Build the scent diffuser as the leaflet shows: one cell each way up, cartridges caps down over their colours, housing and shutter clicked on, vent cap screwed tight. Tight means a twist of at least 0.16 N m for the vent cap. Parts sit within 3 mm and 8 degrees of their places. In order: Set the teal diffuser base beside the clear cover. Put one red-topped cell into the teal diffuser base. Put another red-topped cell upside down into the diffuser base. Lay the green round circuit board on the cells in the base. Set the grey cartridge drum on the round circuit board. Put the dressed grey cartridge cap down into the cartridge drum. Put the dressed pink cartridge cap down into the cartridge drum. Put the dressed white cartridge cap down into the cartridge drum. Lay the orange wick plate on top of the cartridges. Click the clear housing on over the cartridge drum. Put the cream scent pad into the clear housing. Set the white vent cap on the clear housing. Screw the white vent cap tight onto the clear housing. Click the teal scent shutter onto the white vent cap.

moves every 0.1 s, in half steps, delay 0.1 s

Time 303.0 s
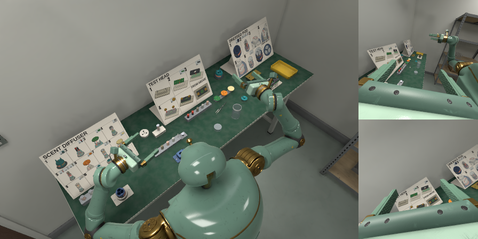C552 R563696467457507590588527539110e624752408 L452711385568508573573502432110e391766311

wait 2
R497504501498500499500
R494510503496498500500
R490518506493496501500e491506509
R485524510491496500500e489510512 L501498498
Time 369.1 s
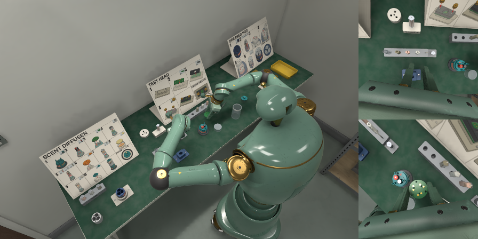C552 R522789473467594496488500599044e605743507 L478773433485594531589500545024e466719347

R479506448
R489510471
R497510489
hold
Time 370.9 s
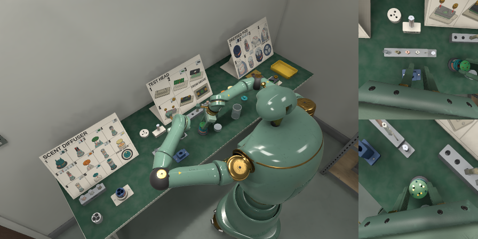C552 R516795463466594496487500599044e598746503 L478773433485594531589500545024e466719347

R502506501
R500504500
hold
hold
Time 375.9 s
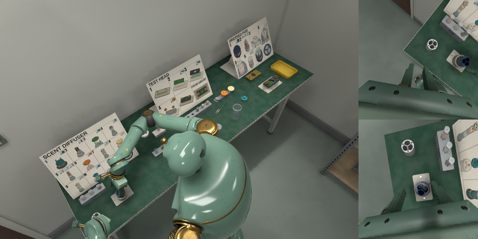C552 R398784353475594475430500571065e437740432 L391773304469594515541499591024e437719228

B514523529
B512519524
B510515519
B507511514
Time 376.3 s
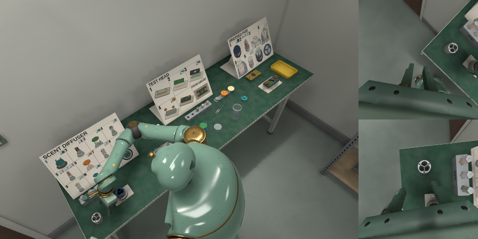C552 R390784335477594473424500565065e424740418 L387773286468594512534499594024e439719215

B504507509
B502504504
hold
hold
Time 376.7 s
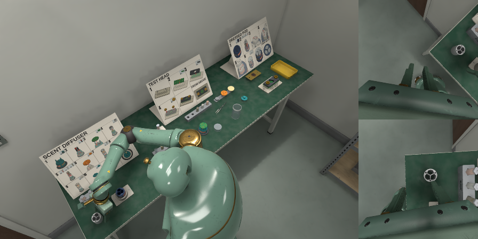C552 R388784330478594473423500563065e421740415 L387773281467594511531500595024e439719211

hold
hold
R490510502500502500500
R479522505500504500500
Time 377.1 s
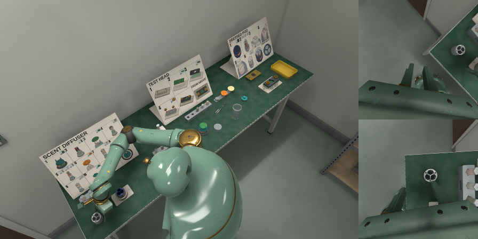C552 R387785330477594473423500564065e421740415 L387773281467594511531500595024e439719212

R467536509498508501500
R457542511499510502500
R459540511501508502500
R467532509501506502500
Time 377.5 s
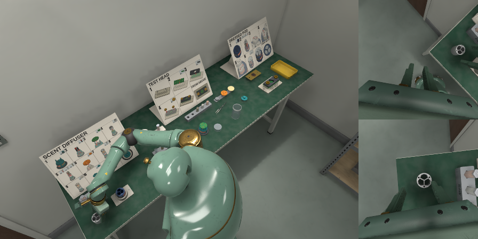C552 R379793332476593474427500568065e422745414 L387773281467594511531500595024e439719212

R481522505
R491512504498504501500
R496504501
R498500501
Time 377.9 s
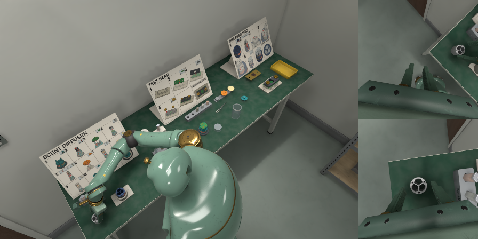C552 R376797333475593474429500570065e422747414 L387773281467594511531500595024e439719212

hold
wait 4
R501508498
R503520495
R501526496502498501500
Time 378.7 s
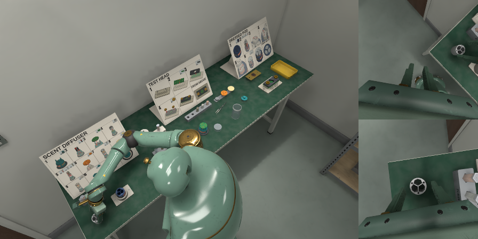C552 R376798333475593474429500570065e422748413 L387773281467594511531500595024e439719212

R499524496
R499518498500500500500
R500512500
R500506500
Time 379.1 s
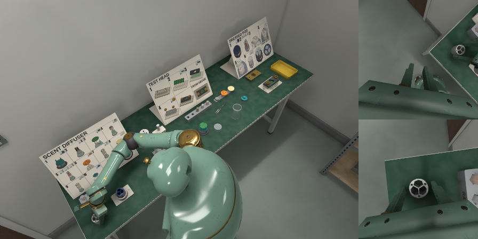C552 R376803332475593474428500570065e422750412 L387773281467594511531500595024e439719212

hold
hold
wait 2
R500500500500500500470
hold
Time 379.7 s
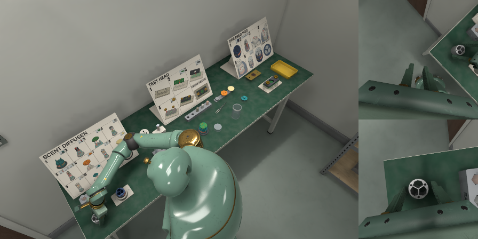C552 R376803332475593474428500570065e422751412 L387773281467594511531500595024e439719212

hold
hold
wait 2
R504482499500502500500
R508466500500508500500
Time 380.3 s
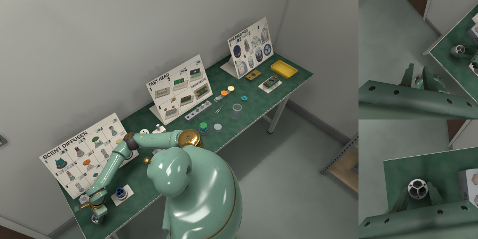C552 R376803332475593474428500570045e422750412 L387773281467594511531500595024e439719212

R518454499500518500500
R530452496500530500500
R534452497500536500500
R536454497500536500500
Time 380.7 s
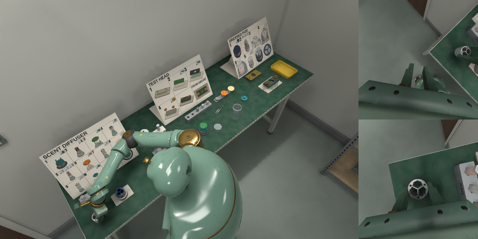C552 R380794332470593478441500581045e421744412 L387773281467594511531500595024e439719212

R536454497500536500500
R536454495500536500500
R534456495500534500500
R532462496502530499500e494456483
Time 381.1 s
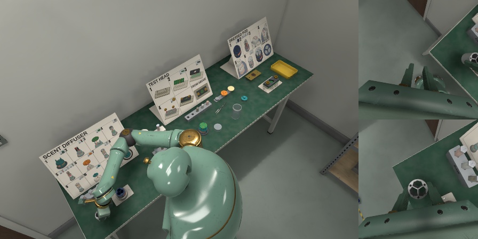C552 R388784331465593486464500593045e420738410 L387773281467594511531500595024e439719212

R524472498501522498500e496460486
R514482498499512498500
R506492500500506500500
hold
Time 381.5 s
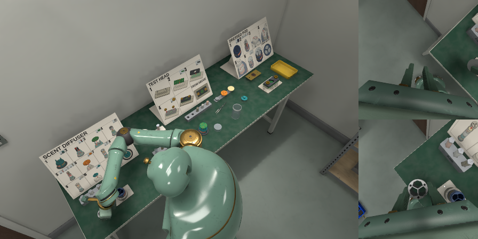C552 R392779331464593492477500597045e419732408 L387773281467594511531500595024e439718212

hold
R500498500
hold
hold
B499499499
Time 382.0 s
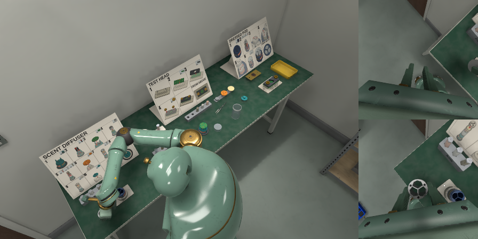C552 R392779331464593492478500598045e419732408 L387773281467594511531500595024e439719212

B497495493
B493489486
B489483478
B484477471
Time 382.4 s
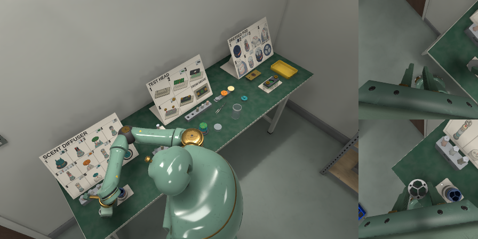C552 R394779337464593494481499598045e426732415 L387773287468594512534499594024e438719218

B480472464
B477467458
B474463452
B472460447
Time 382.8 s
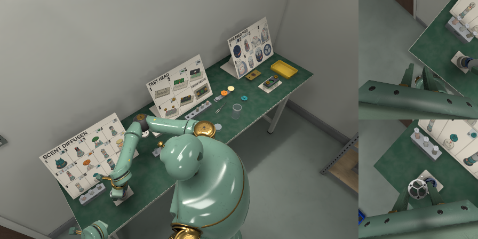C552 R406779361463593497492499600045e447732437 L394773312469594516544499590024e436719240

B469456443
B467454440
B465452437
B464451435
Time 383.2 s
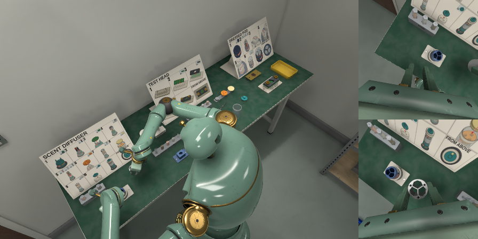C552 R428779395464593504509500600045e483732463 L408773349472594521559500581024e437718271

B464450435
B465451436
B465452438
B467454440
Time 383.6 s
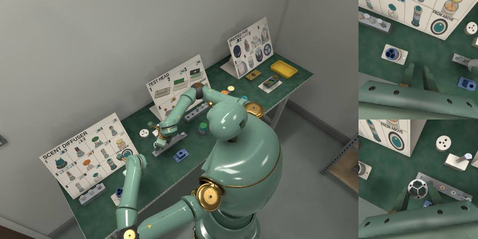C552 R459779428465593510527500596045e526732484 L431773387477594525573500568024e445718304

B469456443
B471460447
B474463452
B477467458
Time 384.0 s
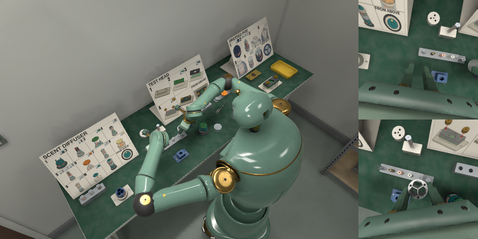C552 R491779451467593516543500590045e564732495 L456773415481594529583500555024e456718331

B481472465
B485478471
B489484478
B493489486
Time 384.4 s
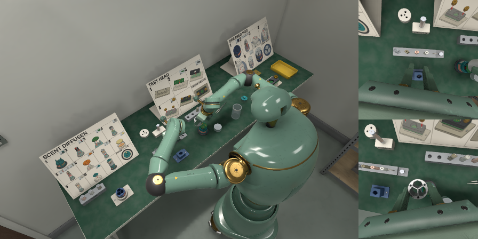C552 R512779462469593519552500586045e586732499 L474773430484594530588500547024e464718344

hold
hold
hold
hold
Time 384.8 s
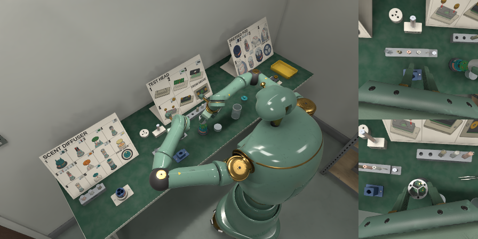C552 R515779464469593520553500585045e589732499 L476773432485594531589500545024e465719346

hold
hold
hold
R509508493500510500500
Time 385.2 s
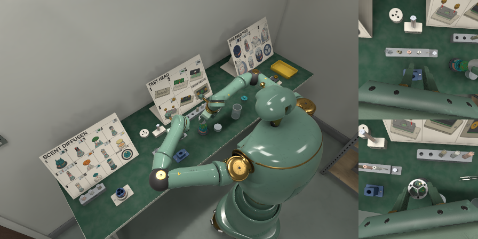C552 R515779464469593520553500585045e589732499 L477773432485594531589500545024e465719346

R517516487500520500500e495496497
R521522484500522500500e491492492
R518522485500520500500e492496493
R512518491500514500500e497498498
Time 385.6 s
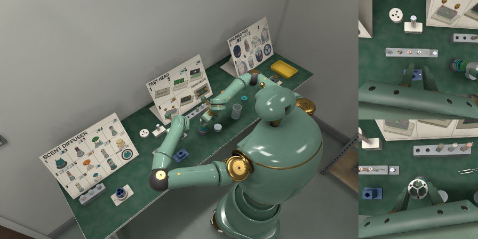C552 R518783461472593524563500577045e587732498 L476773432485594531589500545024e465718346

R505514496e497498498
Re498496499
hold
hold
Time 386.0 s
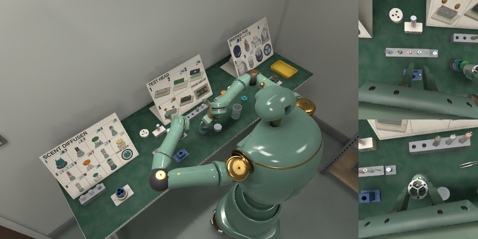C552 R519785461473593525567500574045e587731498 L476773432485594531589500545024e465719346

hold
hold
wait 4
R496500507
R491502515498498499500
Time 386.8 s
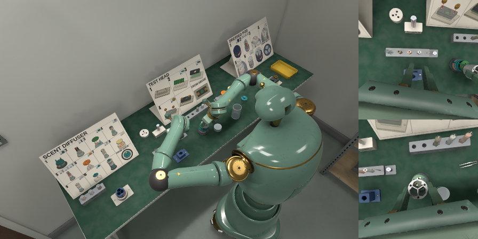C552 R519785461473593525567500575045e587731498 L476773432485594531589500545024e465719346

R489506514
R493508508
R499510502
R500510500
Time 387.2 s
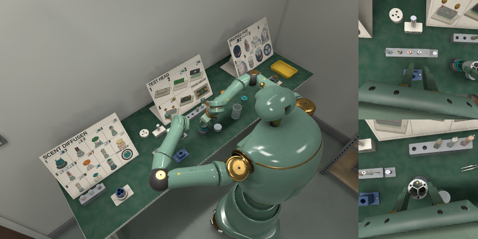C552 R517787463473593524566500575045e587733498 L476773432485594531589500545024e465719346

R500510500
R500508500
hold
R503500499
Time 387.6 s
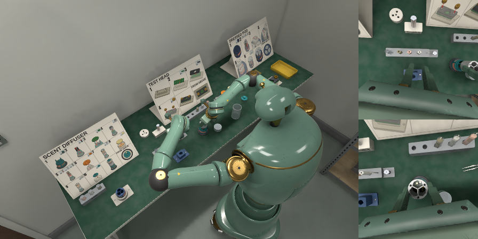C552 R517789463473593524566500575045e587734498 L476773432485594531589500545024e465719346

hold
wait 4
R503500499
hold
hold
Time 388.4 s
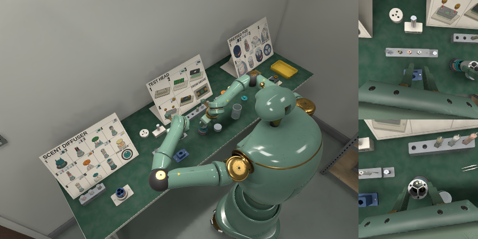C552 R517789463473593524566500575045e588734498 L476773432485594531589500545024e465719346

R502500501500500500517
hold
hold
hold
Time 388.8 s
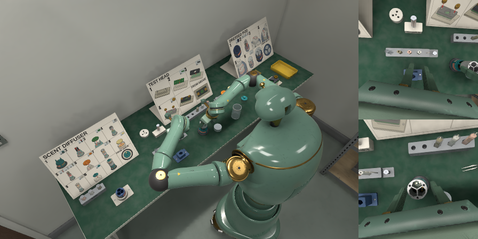C552 R517789463473593524566500575062e588734498 L476773432485594531589500545024e465719346

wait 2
R501480498
R500464500500498500500
R498458515500486500500
R494460534498476499500
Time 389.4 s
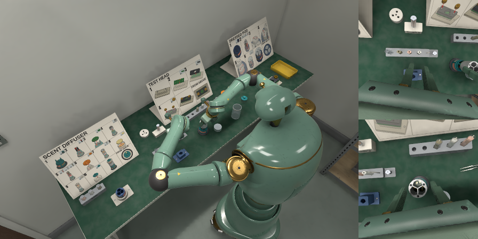C552 R517785464472593523565500576062e589730499 L476773432485594531589500545024e465719346

R491466546498468499500
R491474550499464497500
R492484549499464497500
R492490549499464497500
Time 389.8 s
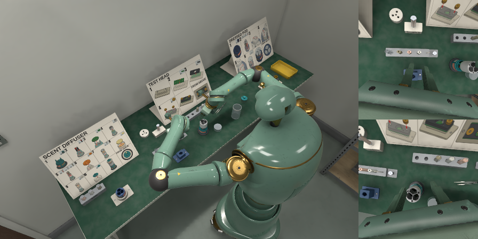C552 R515778473470594515545500589062e595728503 L476773432485594531589500545024e465719346

R491496550499464497500
R491502550499464497500
R492510549499464497500
R492518549499462497500
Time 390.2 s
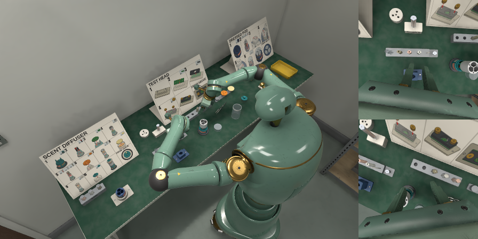C552 R513778484469595506520500598062e599729505 L476773432485594531589500545024e465719346

R494530550501464498500
R492540549501466498500
R493544540501470498500
R494540526501478498500
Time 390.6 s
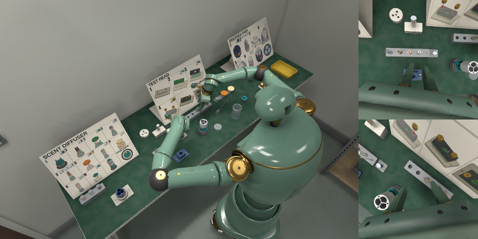C552 R511785494471596498494500600062e600733506 L477773432485594531589500545024e465719346

R496530514500488500500
R499518506
R500508500
R501502498
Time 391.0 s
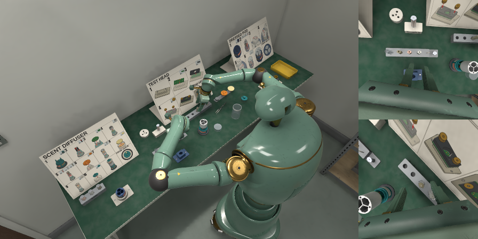C552 R511791497471596496486500599062e599736505 L476773432485594531589500545024e465719346

hold
hold
R500498500500500500468
hold
hold
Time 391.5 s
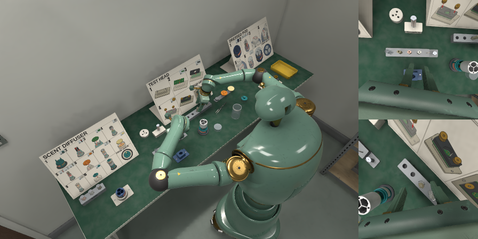C552 R510791497471596496486500599033e599736505 L476773432485594531589500545024e465719346

hold
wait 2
R495508504500498500500
R491516511500496500500
R492522509501496498500
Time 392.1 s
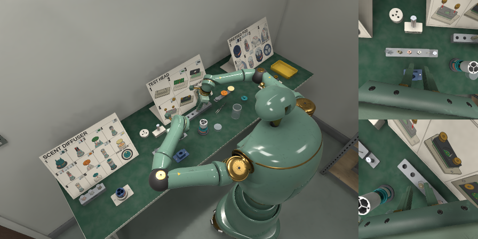C552 R510792498471596495485500599030e598737505 L477773432485594531589500545024e465719346

R495522504
R497520501
R498514499
hold
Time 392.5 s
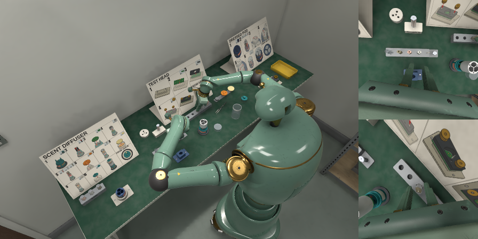C552 R509797499472596495483500599030e597739504 L476773432485594531589500545024e465719346

hold
hold
hold
R500500500499500502478
hold
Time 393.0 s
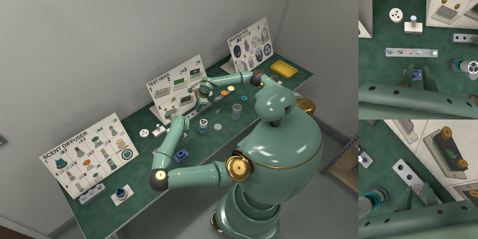C552 R508797499472596495484500599030e597739504 L476773432485594531589500545024e465719346

R501500498500500500500
R501498498
hold
hold
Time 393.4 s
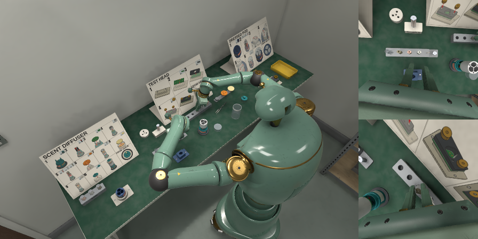C552 R508797499471596495484500599014e597739504 L476773432485594531589500545024e465719346

hold
R501492498
R501484498
R501476498
R503470499
